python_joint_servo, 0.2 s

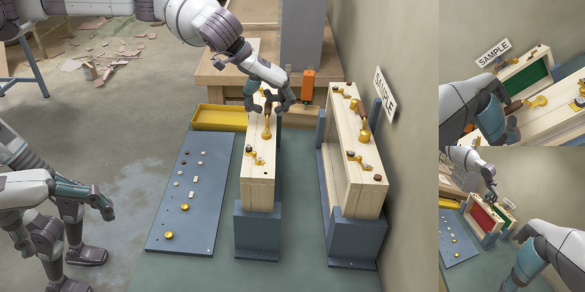R joints 74 99 -54 111 118 -34 -29, 620 -516 347, 25 15 -96, 84 46 29, 119, tips 21 -14 152, 30 130 154, 6 130 155. L joints 107 17 -82 72 49 -75 60, 933 -32 271, 1 3 -100, -100 -5 -1, 16, tips 24 -32 133, 26 -83 135, 9 -54 91. Torso joints 471. Base. Camera 952 -829 783, -16 77 -62, 99 15 -6
right.servo_j([1.286, 1.727, -0.940, 1.932, 2.057, -0.589, -0.507])
right.gripper.move(0.119)
right.move_thumb(0.021, -0.014, 0.152)
right.move_index(0.030, 0.130, 0.154)
right.move_middle(0.006, 0.130, 0.155)
left.servo_j([1.873, 0.291, -1.435, 1.252, 0.857, -1.309, 1.053])
left.gripper.move(0.016)
left.move_thumb(0.024, -0.032, 0.133)
left.move_index(0.026, -0.083, 0.135)
left.move_middle(0.009, -0.054, 0.091)
torso.move(0.471)
base.move(0.000, 0.000, 0.000)

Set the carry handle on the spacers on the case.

right.servo_j([1.286, 1.726, -0.939, 1.931, 2.056, -0.589, -0.506])
left.servo_j([1.872, 0.291, -1.436, 1.251, 0.857, -1.307, 1.052])
left.gripper.move(0.014)
left.move_thumb(0.024, -0.034, 0.133)
left.move_index(0.026, -0.083, 0.136)
left.move_middle(0.008, -0.055, 0.095)
